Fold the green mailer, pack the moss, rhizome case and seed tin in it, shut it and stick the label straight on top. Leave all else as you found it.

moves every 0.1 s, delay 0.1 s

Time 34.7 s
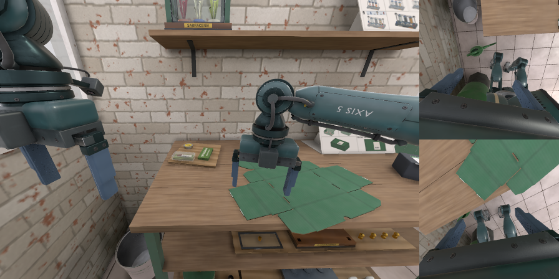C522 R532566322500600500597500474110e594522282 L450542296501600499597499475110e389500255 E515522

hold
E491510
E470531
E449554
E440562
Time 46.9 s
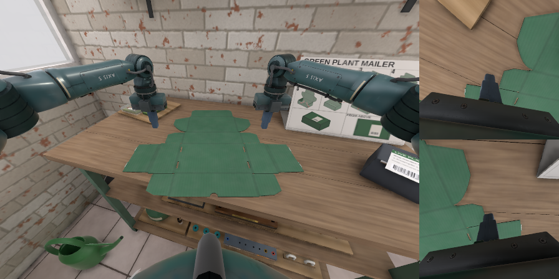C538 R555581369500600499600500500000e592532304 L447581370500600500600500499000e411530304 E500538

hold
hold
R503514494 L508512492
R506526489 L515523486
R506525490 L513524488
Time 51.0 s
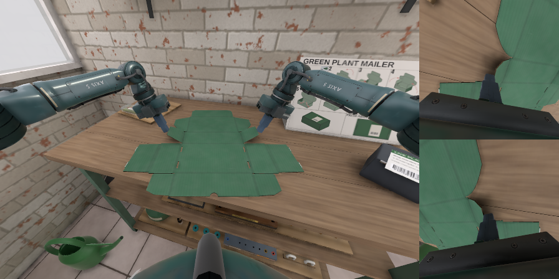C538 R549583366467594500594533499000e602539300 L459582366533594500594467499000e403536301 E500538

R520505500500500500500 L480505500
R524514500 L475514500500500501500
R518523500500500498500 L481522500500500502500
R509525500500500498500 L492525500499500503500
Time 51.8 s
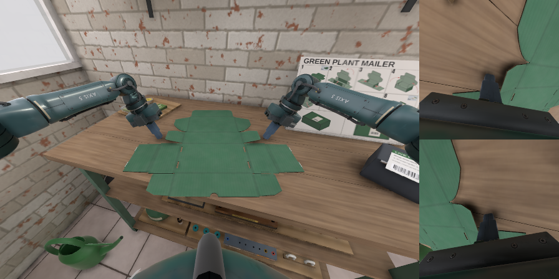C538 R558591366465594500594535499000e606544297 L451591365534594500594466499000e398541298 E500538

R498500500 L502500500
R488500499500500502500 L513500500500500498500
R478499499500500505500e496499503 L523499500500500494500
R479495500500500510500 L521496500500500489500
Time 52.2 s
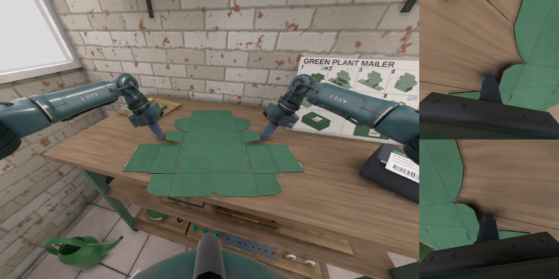C538 R556591366464593500593536499000e606544297 L453590365535594500594465499000e399541299 E500538

R485490500500500515500 L515491499500500485500
R485487500500500519500 L516487499500501482500
R482486500500500519500 L519486499500501481500
R483485501500500513500 L518486500500500486500
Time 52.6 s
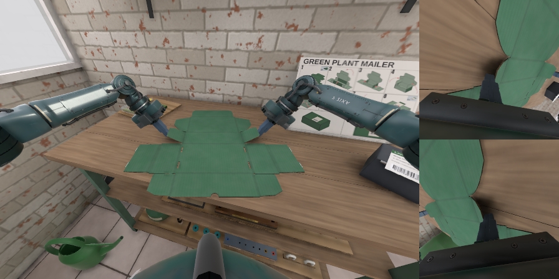C538 R548588366447585500585553499000e606547297 L460587365553585500585447499000e398544298 E500538

R480486500500500508500e498501501 L520486500500500492500e503498502
R477489500 L523489500
R476493500 L525493500
R475498500500500496500 L525498500500500504500
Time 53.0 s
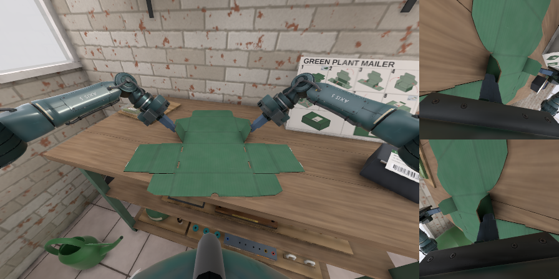C538 R539582366436577500577564499000e605547297 L470581365564577500577436499000e399545299 E500538

R475502500500500492500 L525502500501500508500
R477506500501500488500 L523506500501500512500
R480510500501500485500 L520509500500500515500
R483512500500500484500 L517511500500500516500
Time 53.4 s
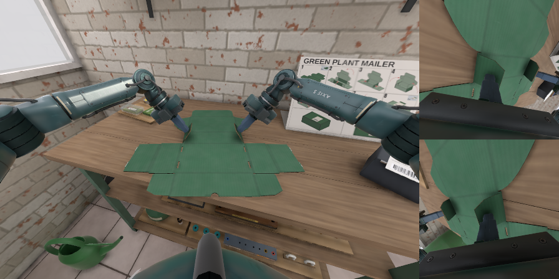C538 R529583366447585501585553500000e599544302 L480582365553585500585447499000e406541303 E500538

R486513500500500484500 L514513500500500516500
R489514500500500484500 L511514500501500515500
R493513500500500486500 L507512500501500514500
R497508500500500492500 L504508500
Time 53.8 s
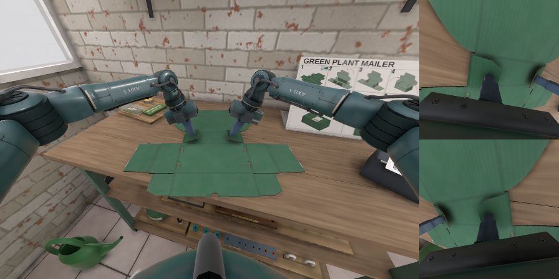C538 R523589366468595500595532499000e589540307 L486588365532595500595468498000e417537308 E500538

R501500500500500496500 L500500500500499504500
R511482500500500494500 L489481500500500506500
R521463499500500490500 L478463499500500510500e502473496
R528456496500500486500 L472456496500500514500e502468493
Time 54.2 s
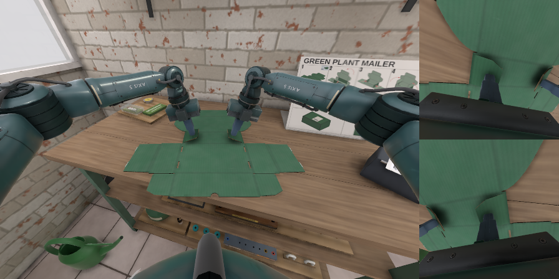C538 R526585366478597500597522499000e586537308 L483584365522598500597478499000e421534308 E500538

R530463489500500484500 L470462490500500516500e499471492
R529478475500500487500 L471478475500500513500e483479488
R526493460500500492500e532487481 L474492461500500508500e466486482
R523505452499500496500 L476505453500500504500
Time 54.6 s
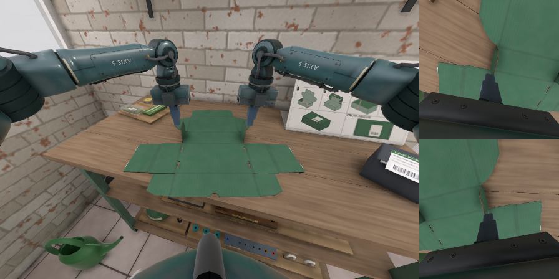C538 R538572358497600501600503499000e589527304 L471571357503600501600497499000e418522305 E500538

R521512451499500498500 L479512452
R519518452499500499500 L481518452499500501500
R518520452 L482520453
R518521452 L482521453e466507476
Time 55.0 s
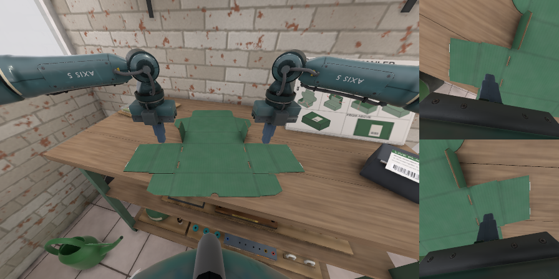C538 R547577338500600501600500500000e605527294 L462576337499600501600501499000e401522296 E500538

R517521453 L482521453e468508475
R516519457 L483519457e473509477
R514516463 L486516464e478509480
R509512474 L490511475e484506485
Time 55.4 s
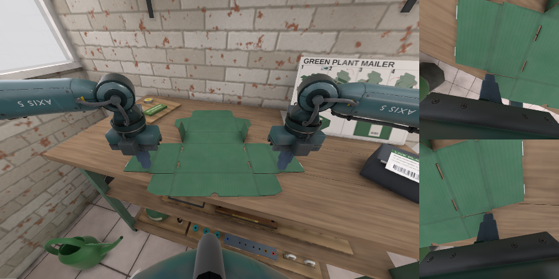C538 R554585319500600501600500500000e618531283 L454585319500600501600501499000e388525286 E500538

R505507485 L494507485
R502503494
R501501498 L499502497
hold
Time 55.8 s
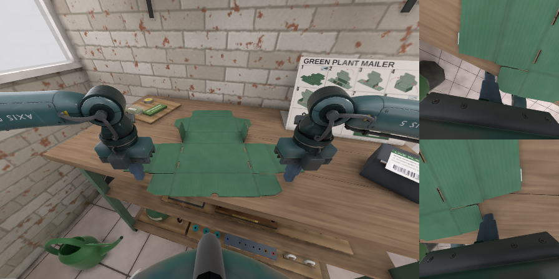C538 R556588313500600500600500499000e622534278 L452587313499600501600501499000e384527282 E500538

hold
R500500500
hold
R500502500 L500502500
R501512500 L501511500
R501520500 L502520500
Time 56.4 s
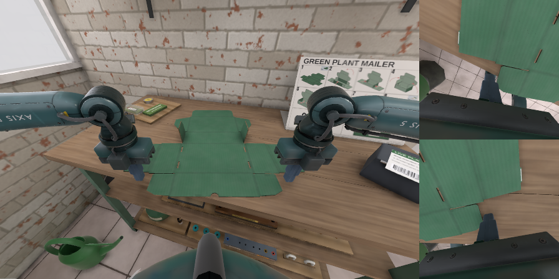C538 R556588313500600500600500499000e622534278 L452587313499600500600501499000e384527282 E500538

R501516500 L501516501
L500506500
hold
hold
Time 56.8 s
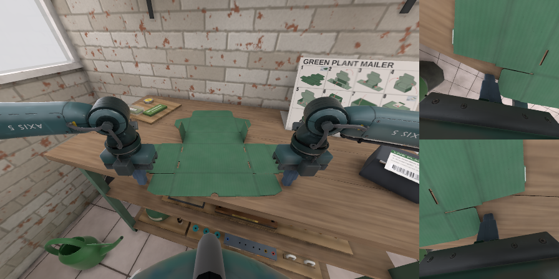C538 R556593313500600500600500500000e622536278 L452592313500600501600500499000e384529283 E500538

R497504500 L503503500
R493502500 L507502501
R490501500 L511501501
R490500500 L511500500500500499500
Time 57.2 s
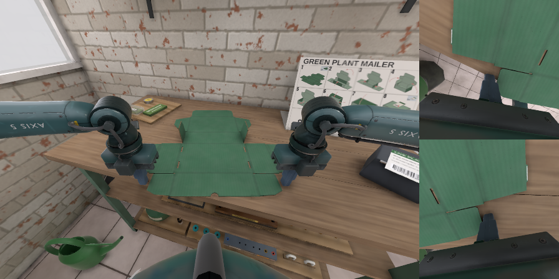C538 R555593313501600500600499499000e622536279 L454592313499600501600501499000e385529284 E500538

R493500500 L507500500
L503500500
hold
hold
R497497500e499495500 L503497500
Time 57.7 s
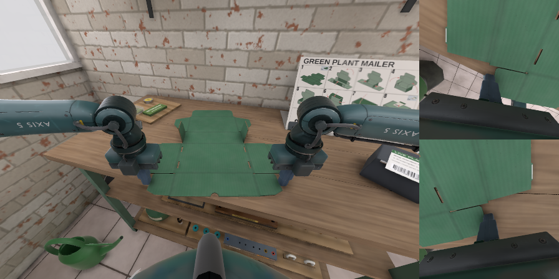C538 R553592313501600500600499499000e620535281 L455592313499600501600501499000e386529285 E500538

R497493500500500502500 L503493500500500498500
R496489501500500507500 L504489500500500493500
R494487501500500513500 L506487500500500487500
R492486500500500517500 L508485500500501483500
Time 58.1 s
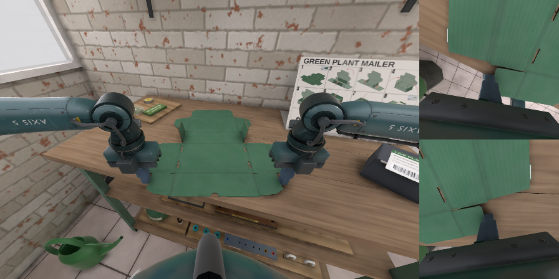C538 R553590313498600500600502499000e621534279 L456590313502600500600498499000e385528284 E500538

R490485500500500519500 L510485500500501481500
R487486500500499521500 L513486500500500479500e485509480
R487487500500499520500 L512488499500500480500e487509481
R496491500500500513500 L503491500500500487500e490507484
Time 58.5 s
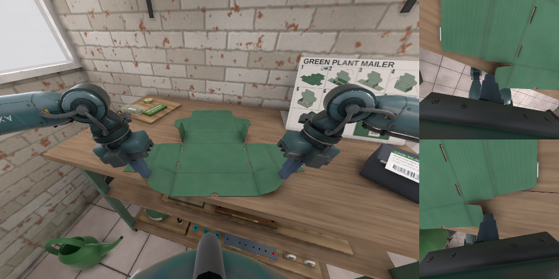C538 R550584313473596500596527499000e627537271 L458584313527596500596473499000e378532276 E500538

R510495500 L490494500
R520503500501500500500 L480503500500500500500
R524513500501500498500 L476514500500500502500
R517523500500500498500 L482523500500500503500
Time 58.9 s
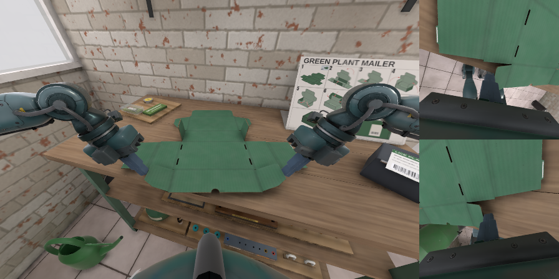C538 R553582313463593500593537500000e630539264 L456581313537593501593463499000e374535269 E500538

R508525500499500498500 L492525500
R503517500 L497517500
R501506500 L499506500500500501500
hold
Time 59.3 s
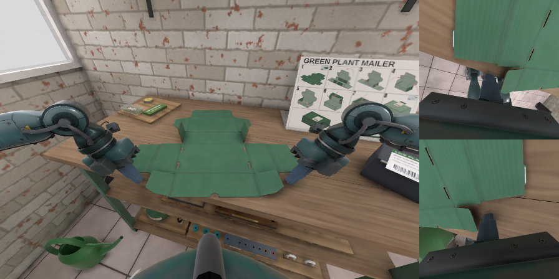C538 R558591313465594500594535499000e631542261 L451590313535594500594465499000e372538266 E500538

hold
R488500500500500502500 L512500499500500497500
R477499499500500505500e497496509 L523499498500500494500
R478495499500500511500 L522495498499500490500
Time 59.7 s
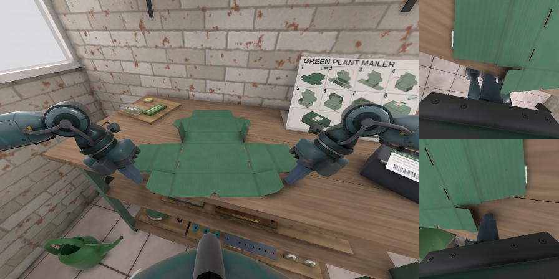C538 R556591313465594500594535499000e631542262 L452590313535593501593465499000e373538267 E500538

R485490500500500516500 L516490499500500485500
R486486500500500519500 L515487499500500481500
R483485500500500518500 L517486499500501481500
R483485500500500513500 L517485500500500487500
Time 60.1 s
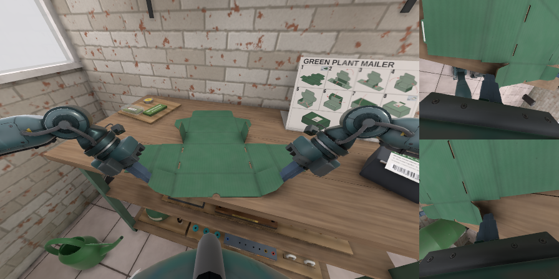C538 R549587313446584500584554500000e631543261 L460587312553585500585447499000e372540265 E500538

R481486500501500508500 L519486500500500493500
R478490500 L523490500500500496500e507493514
R475493500500500500500 L525493500500500499500e510490519
R475498500500500496500 L525498500500500503500
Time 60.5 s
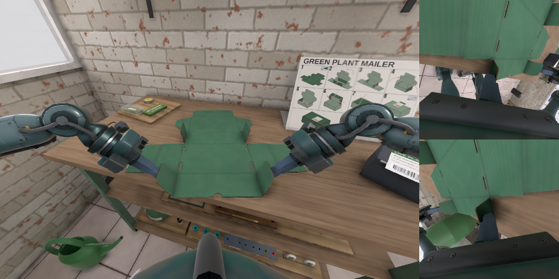C538 R542582313436577500577564500000e631543262 L467582312564577500577436499000e373540267 E500538

R476502500500500492500 L525503500500500508500
R477507500500500488500e481485534 L523507500500500512500
R480510500500500485500 L521510500500500515500
R483512500500500484500 L517512501501500516500
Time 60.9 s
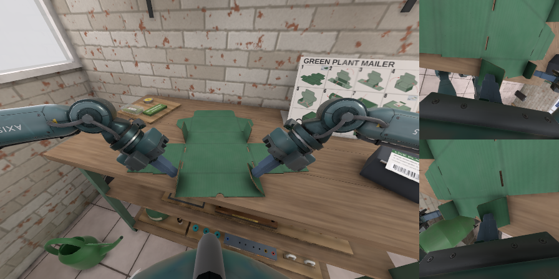C538 R530582313444583500583556500000e625539275 L479582312556583500583444499000e380534279 E500538

R487513500500501484500 L514513501501500516500
R490513501500500485500 L510513501500500515500
R493513501500500486500 L507512500500500514500
R496508500500500492500 L504508500
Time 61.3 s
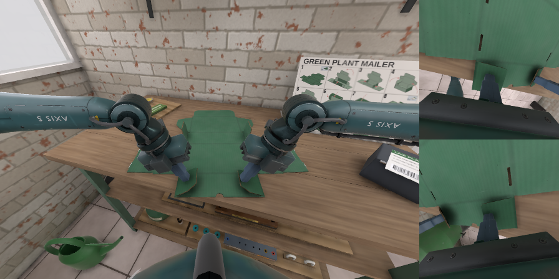C538 R524588313465594500594535500000e614533288 L485587312535594500594465499000e394527292 E500538

R500500500500500497500 L500500500500500503500
R510482500500500495500 L490482500500499505500e500485494
R521465500500500490500 L480464500500500510500
R528458502500500486500e499472491 L472457502500500514500
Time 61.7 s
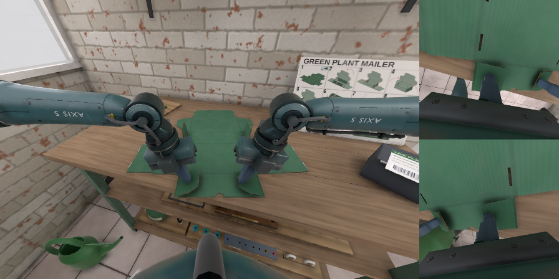C538 R524587313475597500597525500000e610530291 L484587312525597500597475499000e398523294 E500538

R532463505500500485500 L468463506500500515500
R539476511500500487500 L461476511500500513500
R545490515500500490500 L455489515500500510500
R546504520 L454503520500500506500e480508486
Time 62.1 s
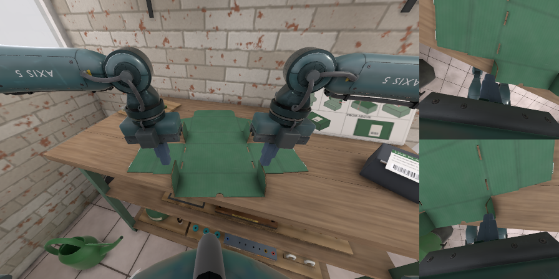C538 R538572315495600500600505500000e611521287 L471571315505600501600495499000e397515289 E500538

R544513523500500498500 L455513523e479513486
R542518524 L457519524e481516488
R540520525 L459521525
R540520526 L460520526500500501500
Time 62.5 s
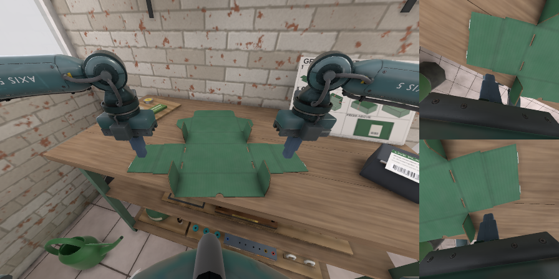C538 R557576324499600500600501499000e618527281 L452575324501600501600499499000e388520283 E500538

R540520525 L460520525
R536518523e505506494 L463518522
R531516520e503503496 L468516520
R521510514e502503498 L478511514
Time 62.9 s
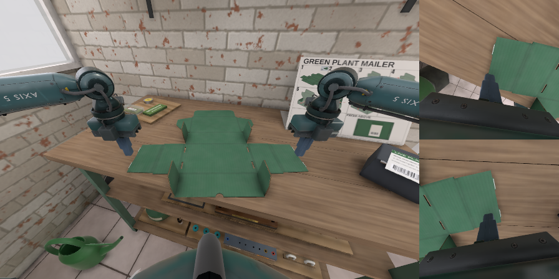C538 R574584335499600500600501499000e622532277 L435584334500600500600500499000e383527280 E500538

R512506508e501504500 L488506508
R505502504 L495502504
R503501501 L498501502
hold
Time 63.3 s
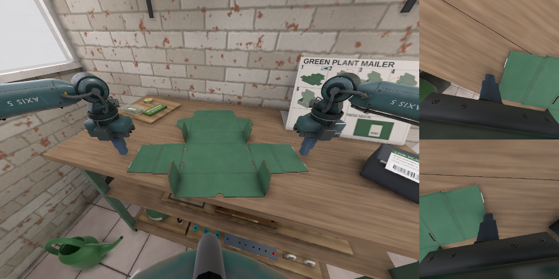C538 R580587339500600500600500499000e623533277 L428587339500600501600500499000e382529279 E500538

R500500500
hold
hold
R503506500 L503506500
R505512501 L506511500
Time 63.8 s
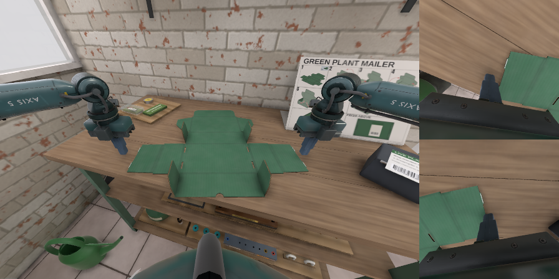C538 R581588339500600500600500499000e623533277 L428587339500600501600500499000e382529279 E500538

R507515501 L507514499
R506513501500499500500 L507513500
R504508501 L504509500500499500500
hold
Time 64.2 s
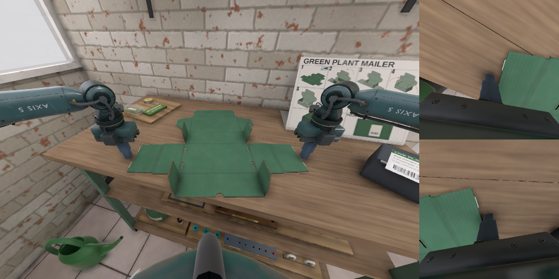C538 R583593339500600500600500500000e623535276 L431592339500600501600500499000e383531281 E500538

hold
R498503501 L505502500
R494502501 L508501500
R491501501 L511500500
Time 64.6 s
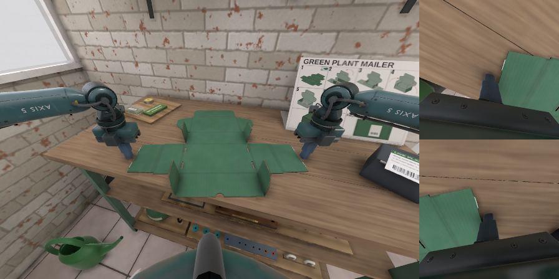C538 R583593340500600500600500500000e623535277 L431592339500600501600500500000e383531282 E500538

R490500500 L510499500
R493500500
L502499501
R496500500
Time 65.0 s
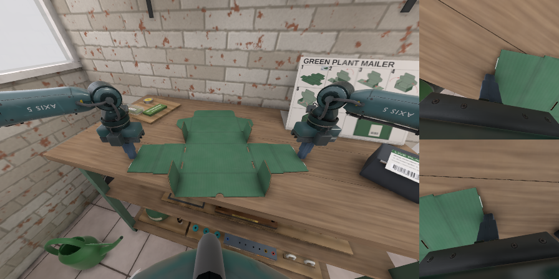C538 R581593340501600500600499500000e622535277 L434592338499600501600501500000e384530283 E500538

R496500500
R496499500 L503499500
R496495500 L503495500e502494500
R497490500 L504489500
R496486500500500504500 L505485500500501496500
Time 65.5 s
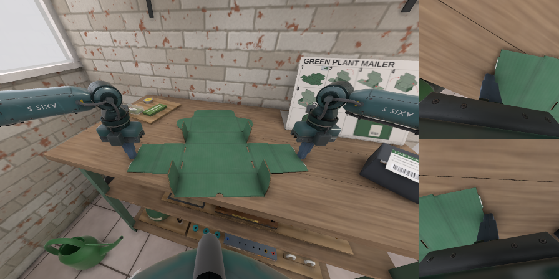C538 R581592339501600500600499500000e622535278 L434591339499600501600501500000e385529283 E500538

R494484500500500507500 L506485500500501493500
R491483500500500509500 L508484500500500491500
R489482500500500510500 L511482500500500490500
R487482501500500510500 L513482500500501490500
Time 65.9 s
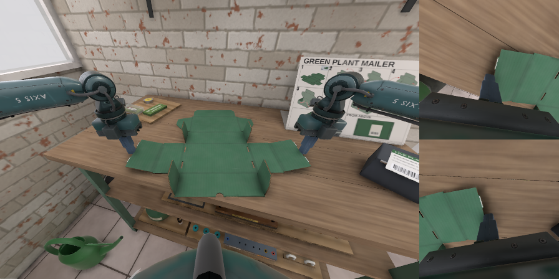C538 R580586340494600500600506500000e623534276 L436585339506600501600494500000e384528281 E500538

R484483501500500509500 L515484500500501491500
R482485500500500507500 L518486500500500493500
R481488500500500506500 L519488500500500494500
R486493500e498496502 L514493500
